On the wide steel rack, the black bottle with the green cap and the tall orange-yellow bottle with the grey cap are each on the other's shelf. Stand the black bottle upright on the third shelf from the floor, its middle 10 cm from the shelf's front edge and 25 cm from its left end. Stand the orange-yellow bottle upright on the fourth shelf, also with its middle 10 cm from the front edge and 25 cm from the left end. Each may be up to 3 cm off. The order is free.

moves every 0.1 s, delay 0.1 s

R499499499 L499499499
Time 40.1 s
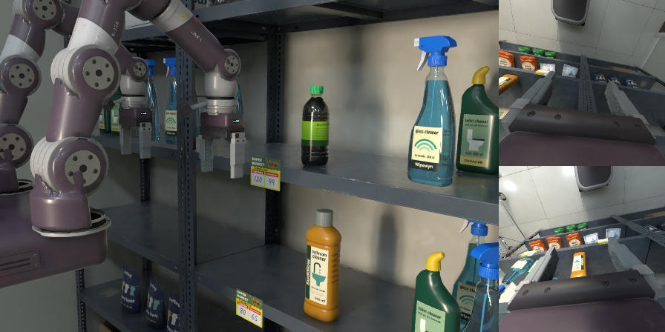C509 R484549511500600500433500574094e438458469 L421549581500600501433500575094e376458540

R503497503503500497500
R511493510508500491500
R516489515511500487500
R518488516512500486500
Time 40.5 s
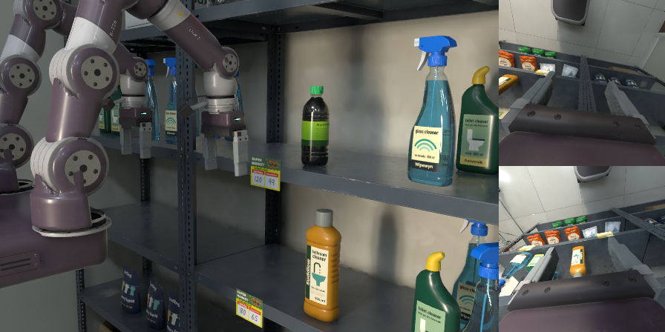C509 R488547514510599509433500574094e436458468 L421549581500600501433500575094e376458540

R518488516513500486500
R518488516513500486500
R519487517513500486500
R519487517513500486500
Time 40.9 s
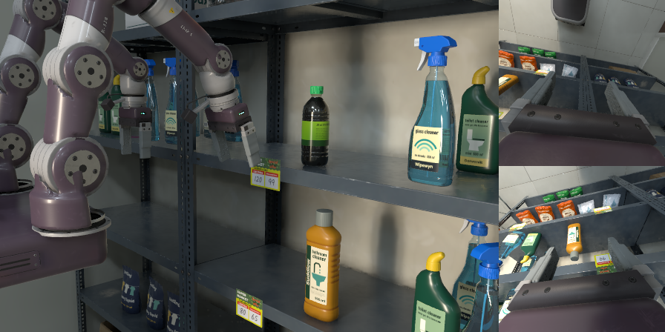C509 R496542522529592526433500574094e433457465 L421549581500600501433500575094e376458540

R518487517513500486500
R518486516513500485500
R518485516513500485500
R518485516513500485500
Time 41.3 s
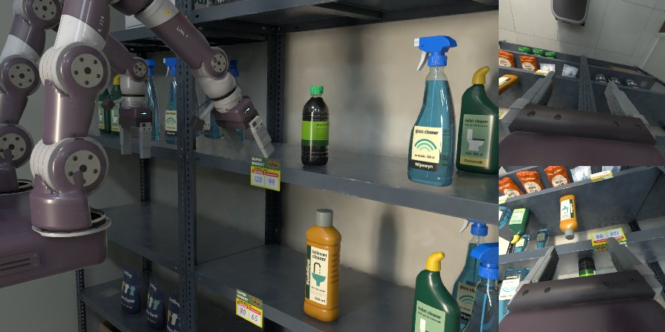C509 R504537529546579541433500574094e432457464 L421549581500600501433500575094e376458540

R518485516513500486500
R517485516513500486500
R517485516513500485500
R517485515513500485500
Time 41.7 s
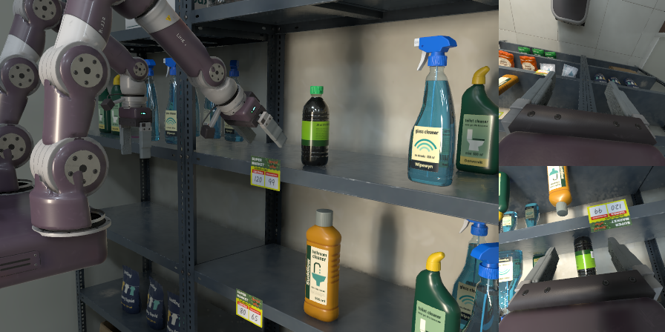C509 R513530537561557555433500574094e434457466 L421549581500600501433500575094e376458540

R517485515513500486500
R516484515513500486500
R515484514513500486500
R514486512512500487500
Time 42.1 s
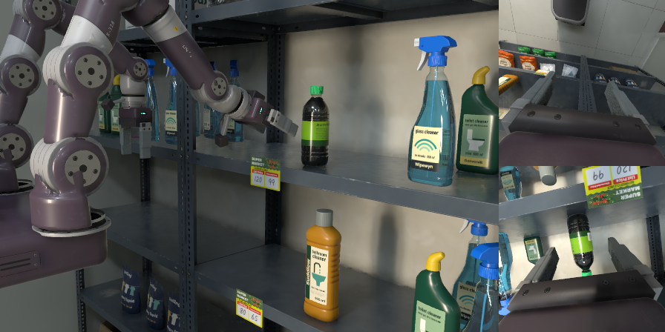C509 R519525542569537562433500574094e439459470 L421549581500600501433500575094e376458540

R510489509509500490500
hold
hold
hold
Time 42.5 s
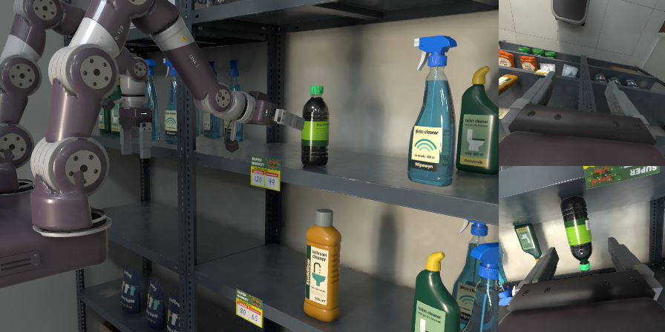C509 R522523545572526565433500574094e442461472 L421549581500600501433500575094e375458540

hold
hold
hold
hold
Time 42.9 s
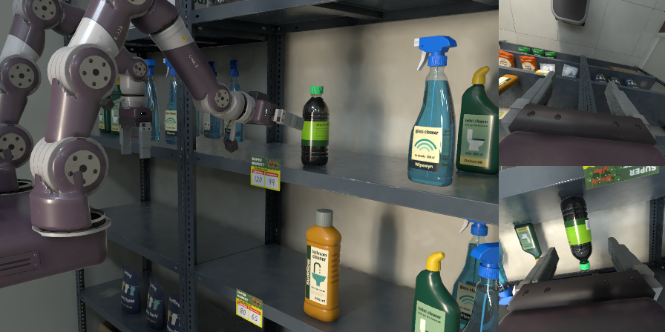C509 R521523545572526565433500574094e442461473 L421549581500600501433500575094e376458540

hold
hold
R507499504499500501500
R518500511497500503500
R528503519496501504500
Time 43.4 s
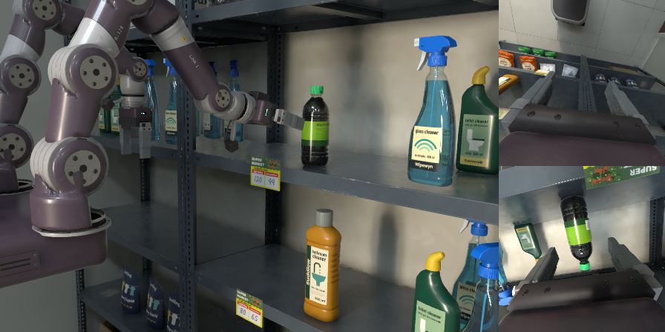C509 R523522546572527564433500574094e444462474 L421548581500600501433500575094e376458540

R533504523496501505500
R533503523496501504500
R530500522
R526499520499500501500
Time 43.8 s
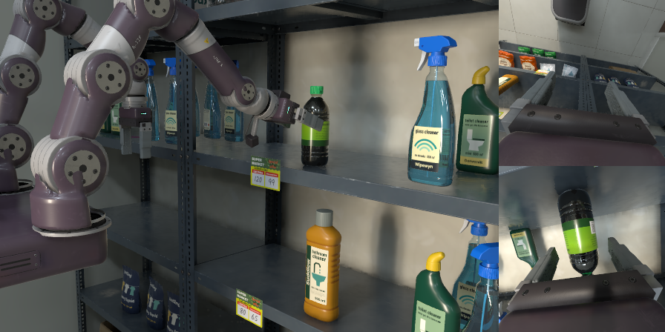C509 R537524556570535562434500575094e453467482 L421549581500600501433500575094e375458540

R523498519
R518498514
R512499510
R505500504
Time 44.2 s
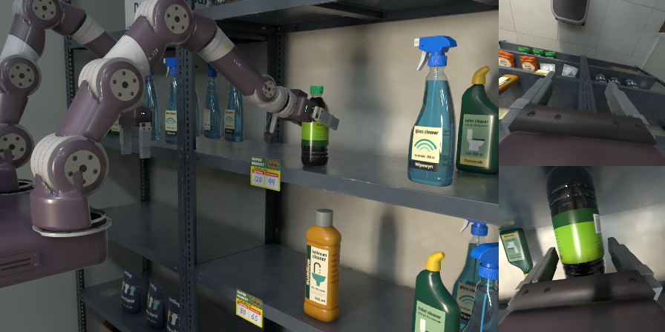C509 R546524563570536562434500575094e459472486 L421549581500600501433500575094e375458540

hold
hold
hold
hold
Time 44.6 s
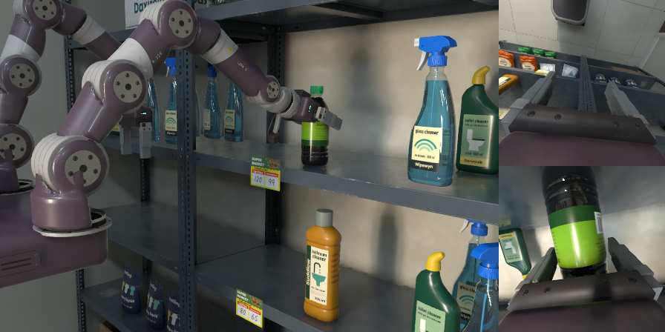C509 R547524564570536562434500575094e459473487 L421548581500600501433500575094e375458540

hold
hold
R499498499
hold
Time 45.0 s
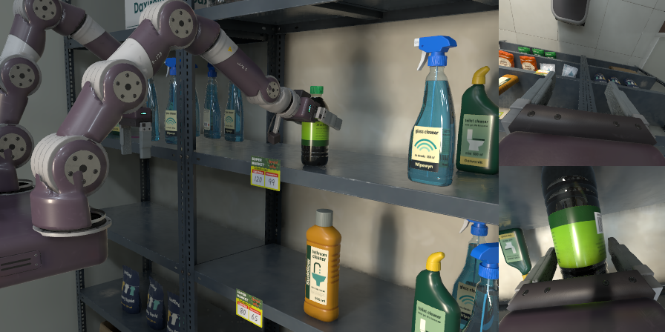C509 R547524564570536562434500575094e459473487 L421549581500600501433500575094e375458540

hold
hold
R499499499500501500460
R499499499500500500460
R499499500500500500460
